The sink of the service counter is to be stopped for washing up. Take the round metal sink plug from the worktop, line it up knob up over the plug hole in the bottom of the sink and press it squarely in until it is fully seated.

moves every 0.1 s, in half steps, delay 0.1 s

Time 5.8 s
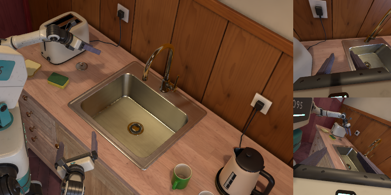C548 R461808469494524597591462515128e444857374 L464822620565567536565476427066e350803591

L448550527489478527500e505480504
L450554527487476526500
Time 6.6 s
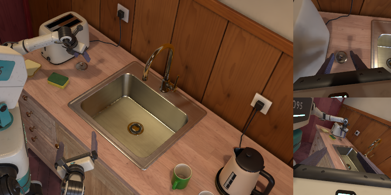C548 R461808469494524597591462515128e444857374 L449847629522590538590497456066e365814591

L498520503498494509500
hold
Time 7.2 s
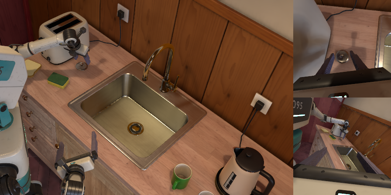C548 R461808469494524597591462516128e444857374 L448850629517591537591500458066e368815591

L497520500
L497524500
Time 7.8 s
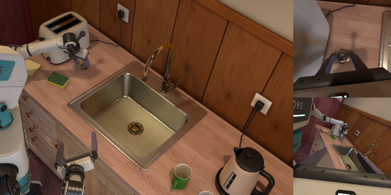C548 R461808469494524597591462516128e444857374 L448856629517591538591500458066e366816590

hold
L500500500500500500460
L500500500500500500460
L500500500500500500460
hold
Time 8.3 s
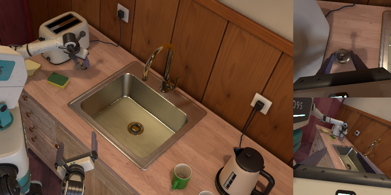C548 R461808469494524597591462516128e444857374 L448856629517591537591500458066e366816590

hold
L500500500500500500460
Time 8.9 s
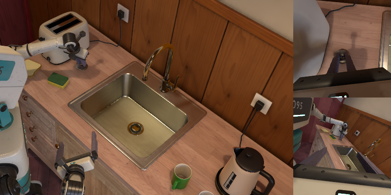C548 R461808469494524597591462516128e444857374 L448856629517591537591500458019e366816590

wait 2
L500494500
L500486500
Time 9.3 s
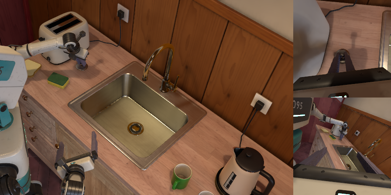C548 R461808469494524597591462516128e444857374 L448856629517591537591500458019e366816590

L504472495
L509456492
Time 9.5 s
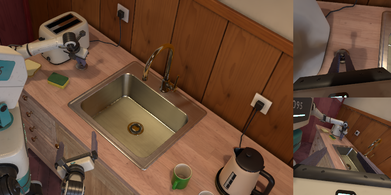C548 R461808469494524597591462516128e444857374 L448854629517591537591500458019e367815591

L510456490
L510470490
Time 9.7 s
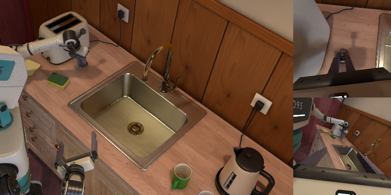C548 R461808469494524597591462516128e444857374 L449848628517591538591500458019e369815591

L508484493
hold
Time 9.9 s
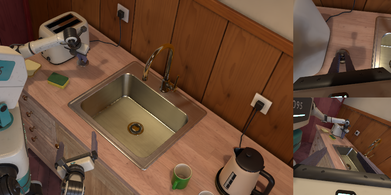C548 R461808469494524597591462516128e444857374 L450846627517591538591500458019e370815591

L503498500
hold
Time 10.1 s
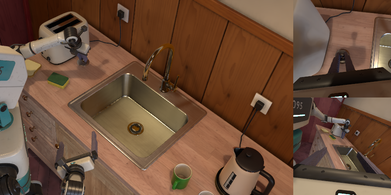C548 R461808469494524597591462516128e444857374 L450845627517591538591500458019e371815591

L500500500
L502498494500502500500
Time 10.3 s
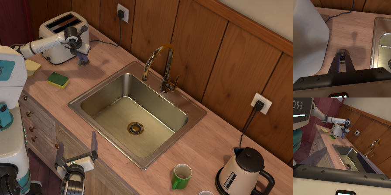C548 R461808469494524597591462516128e444857374 L451845627517591537591500458019e371815591

L508494483500508500500
L521490463500516500500
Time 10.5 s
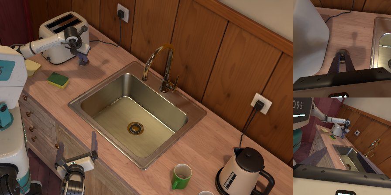C548 R461808469494524597591462516128e444857374 L451845627517591537591500458019e371815591

L533484442500524500500
L544482428500532500500
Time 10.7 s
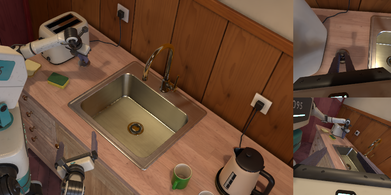C548 R461808469494524597591462516128e444857374 L453844623520591536588500453019e372815591

L552484421500536500500
L555490418500536500500e534500496
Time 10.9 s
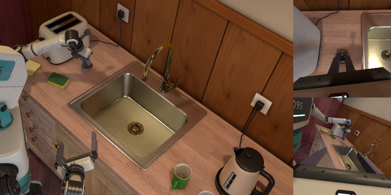C548 R461808469494524597591462516128e444857374 L459841613525591533580500440019e377816590

L559494419498536499500e537496496
L562500422498536499500e543506491
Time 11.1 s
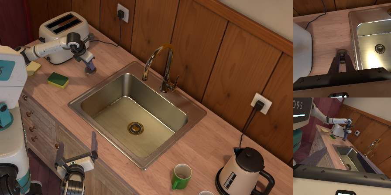C548 R461808469494524597591462516128e444857374 L465841604529591530571501429019e381816589

L562510424498536499500
L564518428500536500500
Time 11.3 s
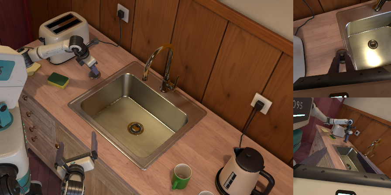C548 R461808469494524597591462515128e444857374 L472841595533591525560500420019e386817588

L566522432500536500500
L568530437500536500500
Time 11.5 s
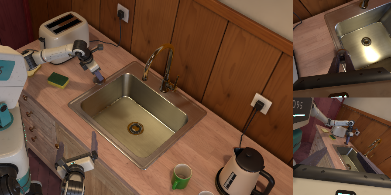C548 R461808469494524597591462515128e444857374 L477842589535591521552500414019e389818587

L570538443498536499500
L569546448498536499500
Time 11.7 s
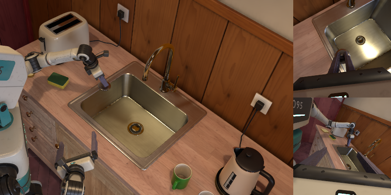C548 R461808469494524597591462515128e444857374 L486847580538591515536500407019e397821583

L570554453500534497500
L572560457501528498500
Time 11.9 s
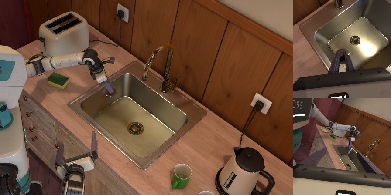C548 R461808469494524597591462515128e444857374 L492851576539591510526500403019e399822582

L573566463500518500500
L572568467501510498500
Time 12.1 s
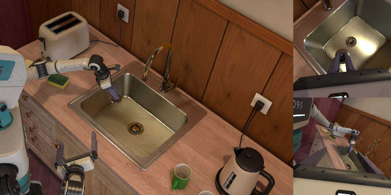C548 R461808469494524597591462515128e444857374 L502859570540591505513500401019e407825576

L570570469
L568572469
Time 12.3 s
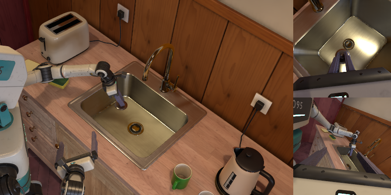C548 R461808469494524597591462515128e444857374 L510867566540591504510500400019e413827571

L568574469
L562574473
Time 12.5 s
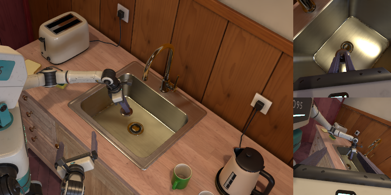C548 R461808469494524597591462515128e444857374 L516873563540591504510500400019e415827568

L553572478
L540562485
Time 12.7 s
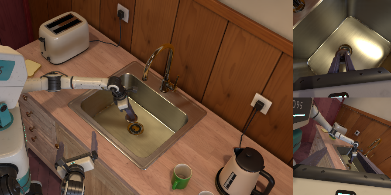C548 R461808469494524597591462515128e444857374 L523881560540591504510500400019e421828562

L522544492498498499500
L508524499
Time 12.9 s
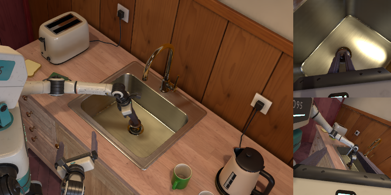C548 R461808469494524597591462515128e444857374 L528890557541591504510500400019e426829556

L502510501
hold
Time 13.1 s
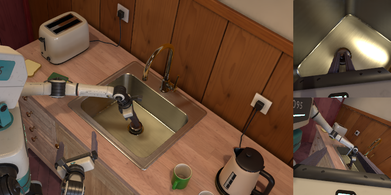C548 R461808469494524597591462515128e444857374 L529892557541591504510500401019e426829555

hold
hold
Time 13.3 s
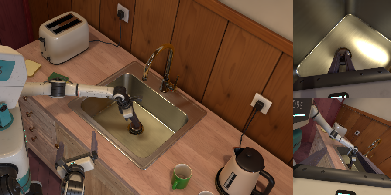C548 R461808469494524597591462515128e444857374 L529892557541591504511500401019e426829555

L500508500
L500520500
L500524500
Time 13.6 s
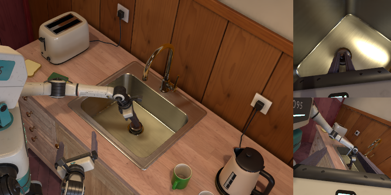C548 R461808469494524597591462516128e444857374 L529893557541591504511500401019e426830555

L500524500502500501500
L498520499
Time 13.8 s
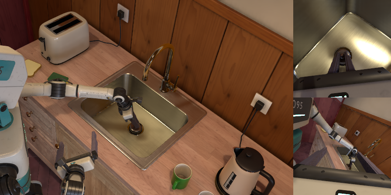C548 R461808469494524597591462516128e444857374 L529896558541591504511500401019e426830554

L498516499
L497514500
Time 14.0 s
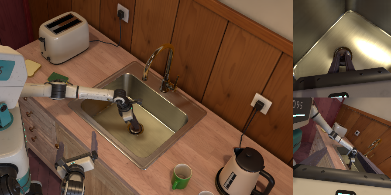C548 R461808469494524597591462516128e444857374 L529898557541591505511500401019e426831553

L496518499
L496520499
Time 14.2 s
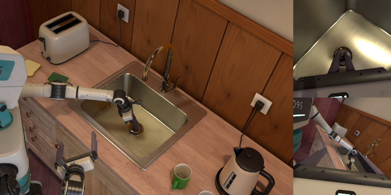C548 R461808469494524597591462516128e444857374 L529898557541591505511500401019e426831553

L493524499
hold
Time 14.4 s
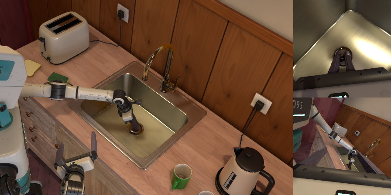C548 R461808469494524597591462515128e444857374 L529898557541591505511500401019e426831553

hold
L496514499500500503500
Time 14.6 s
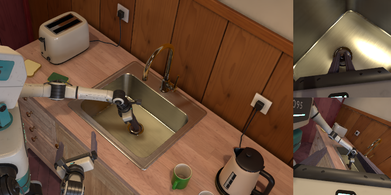C548 R461808469494524597591462515128e444857374 L529898557542591505511500401019e426831553

L498504499500500500531
L498502499
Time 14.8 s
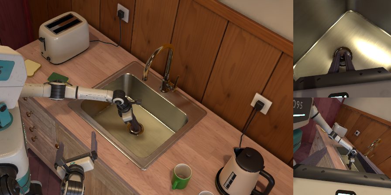C548 R461808469494524597591462516128e444857374 L529898557542591505511500401019e425832554

hold
hold
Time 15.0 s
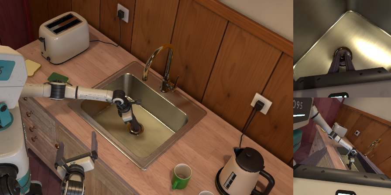C548 R461808469494524597591462516128e444857374 L529898557542591505511500401019e425832554

hold
L502498501
